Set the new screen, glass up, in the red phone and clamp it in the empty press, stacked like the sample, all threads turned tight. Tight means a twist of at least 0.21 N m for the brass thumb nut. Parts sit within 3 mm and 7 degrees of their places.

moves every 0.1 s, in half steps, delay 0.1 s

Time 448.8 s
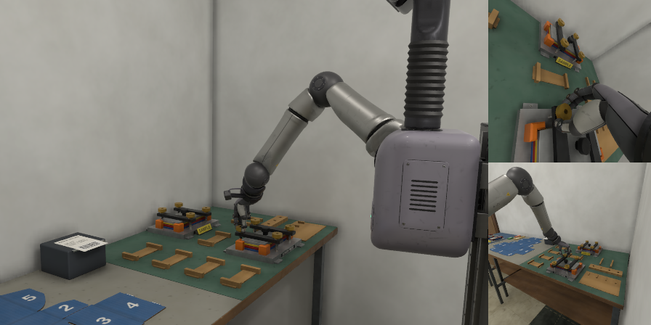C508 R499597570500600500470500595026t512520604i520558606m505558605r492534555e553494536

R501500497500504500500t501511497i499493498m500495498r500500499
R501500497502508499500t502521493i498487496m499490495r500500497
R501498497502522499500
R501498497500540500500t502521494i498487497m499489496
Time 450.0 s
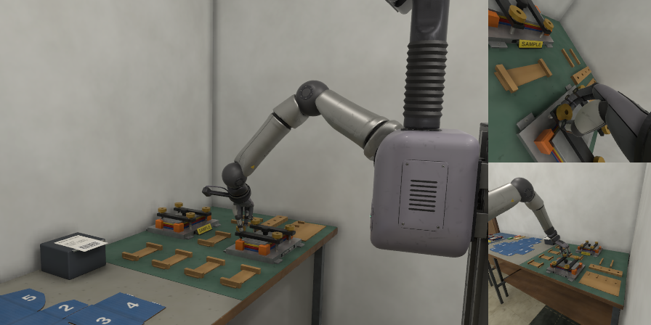C508 R499597570500600500532500595018t505524603i521554605m506555605r492534549e544500533

hold
Rt516527489i496484494r500501499
hold
R501498497500512500500
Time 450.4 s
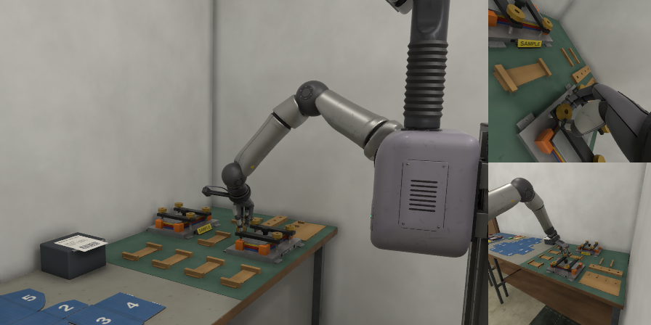C508 R499597570500600500533500594019t507524603i521555606m504555605r492535547e544500533

R501498497500534500500
R501498497500552500500t516528488m500487494r500501500
R501498497500562500500
R501498497500554500500
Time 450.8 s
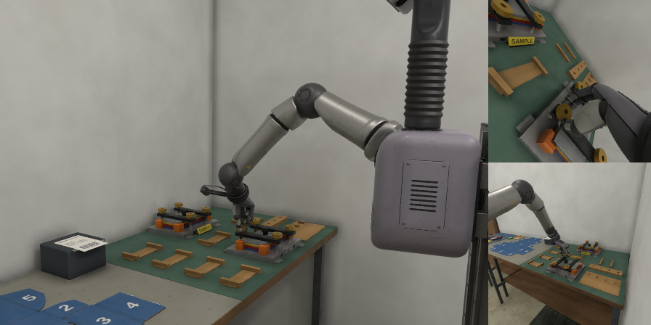C508 R499597570500600500546500589018t507524604i521555605m504554605r492536547e542502533

R501498497500534500500
R499498498500516500500
Rt518528487i496483493
hold
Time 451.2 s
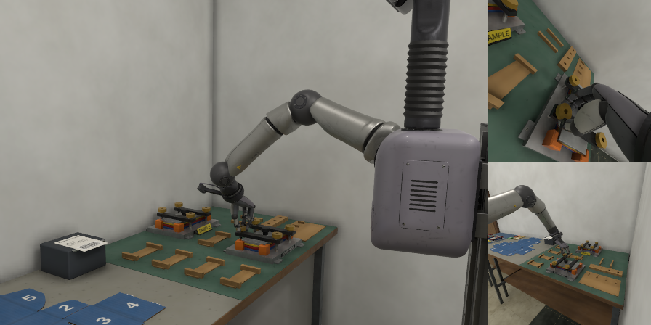C508 R499597570500600500565500576018t507524604i521555605m504554605r492536547e540506533

hold
R499498498500524500500
R499496498500544500500
R499496498500560500500
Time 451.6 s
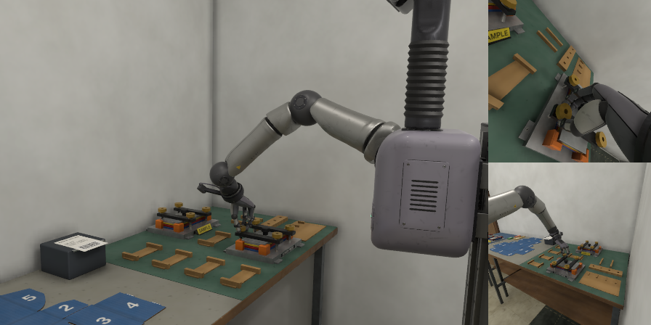C508 R499597570500600500570500572019t508523604i521555605m504554605r492536547e539508533

R499498498500562500500
R499498498500546500500
hold
R499496498500512500500
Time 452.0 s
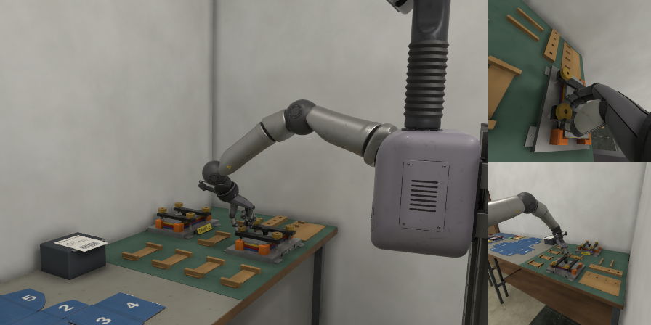C508 R499597570500600500587500549019t507523603i521555605m504554605r492536547e537513533

hold
hold
hold
Rt511515496i498490497m500493498
Rt500499500i500499500m501500500
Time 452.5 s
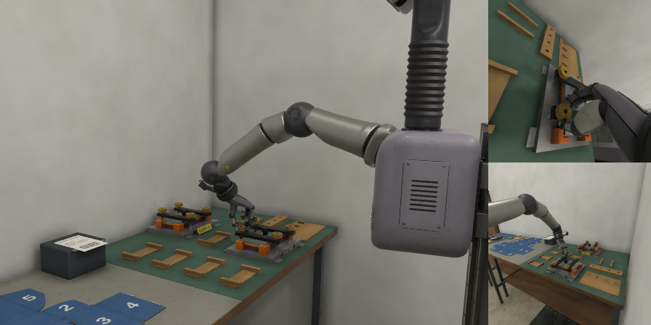C508 R499597569500600500589500546018t507524603i521555605m504554605r492536547e537514533

Rt500498500i500501500m500502500
Rt501497500i499503500m500502500
Rt502497500i499504500m500503500
Rt503492501i499507500m500507500r500499502
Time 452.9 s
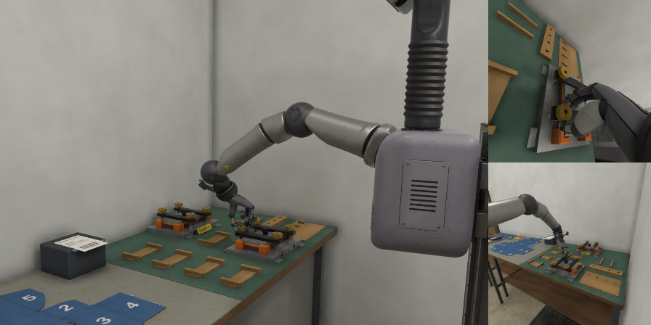C508 R499597570500600500589500545024t506521603i521557606m504557605r492536547e537514533

Rt504493501i499507500m501508500r500498505
Rt504496501i500504500m501504500r500498506
Rt504499501i500501500r500499505
Rt502501500r500500504
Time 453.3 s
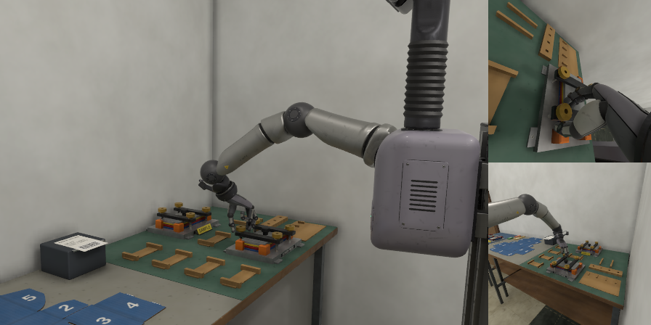C508 R499597570500600500589500545038t510514604i520564606m505564605r492534551e537514533

Rt502501500
hold
hold
hold
R501490497
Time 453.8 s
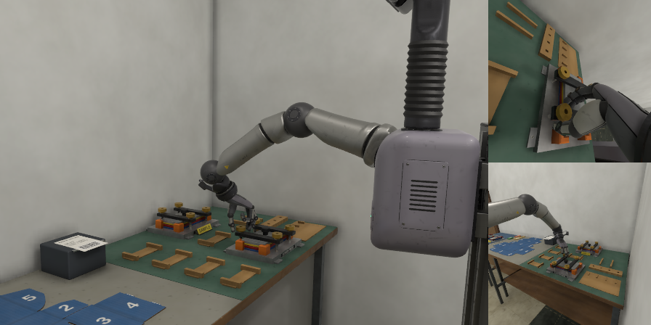C508 R499597570500600500589500545037t513515605i520564606m505564605r492534555e537514533

R501478497
R501456497e507470495
R501432497e512456492
R501412497
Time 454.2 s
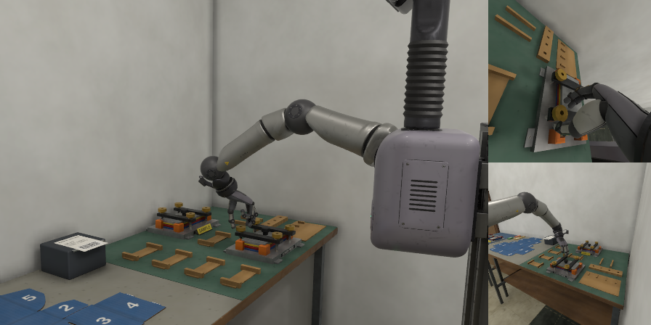C508 R499593570500600500589500545037t513515605i520564606m505564605r492534555e537512533

R501402497
R503410497
R501428497
R501454497
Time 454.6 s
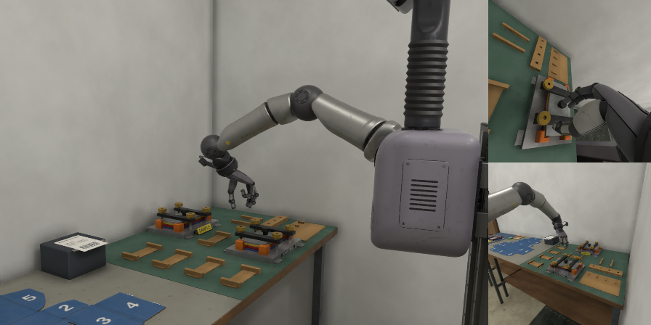C508 R499577570500600500589500545037t513515605i520564606m505564605r492534555e541503532

R501476497
hold
hold
hold
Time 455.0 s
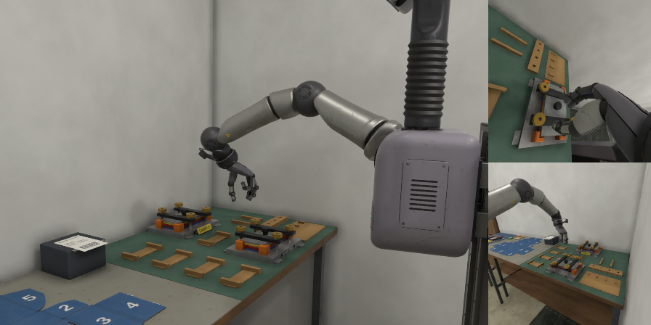C508 R499573570500600500589500545037t513515605i520564606m505564605r492534555e542500531

hold
hold
hold
hold
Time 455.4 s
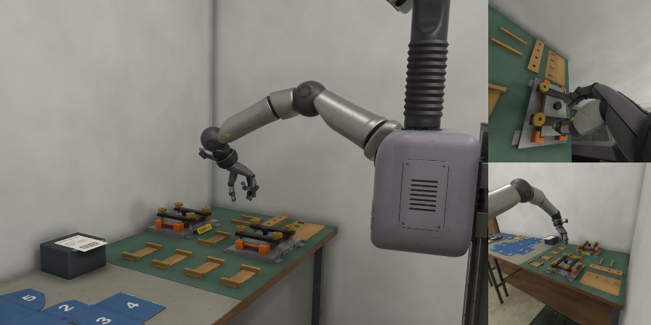C508 R499573570500600500589500545037t513515605i520564606m505564605r492534555e542500531

hold
hold
hold
hold
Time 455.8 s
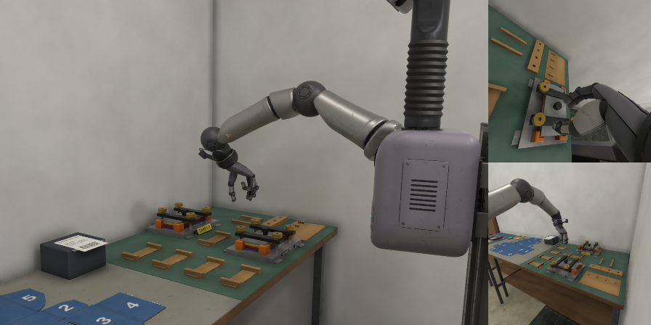C508 R499573570500600500589500545037t513515605i520564606m505564605r492534555e542500531

done
